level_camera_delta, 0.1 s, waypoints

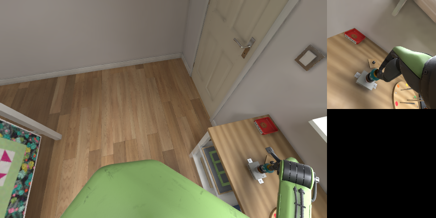R 495 643 82, 0 100 0, 96 0 27, 2, tips 15 34 124, 16 59 126, 7 44 67, -10 41 60. Base. Camera 789, 0 86 51, 100 0 0

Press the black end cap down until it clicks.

R500500500500499500498t509553463i513450460m500500498r500502498 B500500500
